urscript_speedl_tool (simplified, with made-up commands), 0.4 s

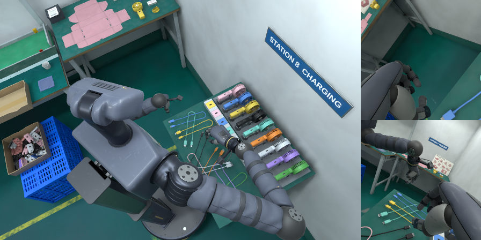R -5 1039 427, -41 88 23, -47 -42 78, 7, tips 15 30 125, 15 63 125, 6 43 75, -10 40 67, -22 39 59. L -233 1158 674, 0 99 -15, 13 -15 -98, 10, tips 18 -29 106, 18 -64 108, 6 -43 74, -10 -40 66, -22 -39 60. Base. Camera 1224, -12 88 45, 99 14 0

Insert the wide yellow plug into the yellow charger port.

right: speedl(in_tool([0.000, 0.000, 0.000, 0.00, 0.00, 0.00]), a=5)
right: rq_move(234)
right: set_thumb([0.000, 0.000, 0.000])
right: set_index([0.000, 0.000, 0.000])
right: set_middle([0.000, 0.000, 0.000])
right: set_ring([0.000, 0.000, 0.000])
right: set_little([0.000, 0.000, 0.000])
left: speedl(in_tool([0.014, 0.199, 0.100, 0.17, 0.06, -0.40]), a=5)
left: rq_move(229)
left: set_thumb([0.000, 0.000, 0.000])
left: set_index([0.000, 0.000, 0.000])
left: set_middle([0.000, 0.000, 0.000])
left: set_ring([0.000, 0.000, 0.000])
left: set_little([0.000, 0.000, 0.000])
set_base([0.000, 0.000, 0.000])
